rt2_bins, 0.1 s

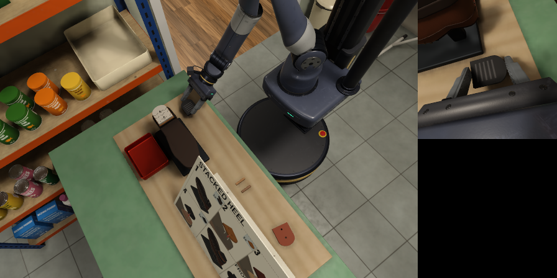R 474 -192 57, 76 -5 -65, -7 -100 -1, 65. Base. Camera 678 329 955, -18 -36 -92, -78 62 -9

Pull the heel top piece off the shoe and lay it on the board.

0 128 128 122 128 128 128 184 128 128 128
